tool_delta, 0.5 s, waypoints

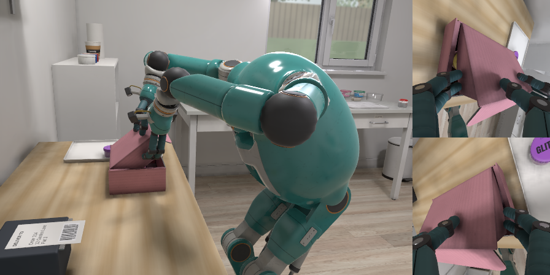R -201 274 1051, -19 89 -42, 5 43 90, 71, tips 0 -44 146, 12 43 147, -12 44 146. L -155 270 897, -39 76 51, -34 -64 69, 61, tips 0 39 145, 12 -38 146, -12 -40 147. Base. Camera 402, 1 27 96, 100 -4 0

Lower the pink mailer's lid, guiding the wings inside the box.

R490516515476491476496t500502500i500500500m500496500 L491482520552496522498t500500500i500501500m500503500 B500500500
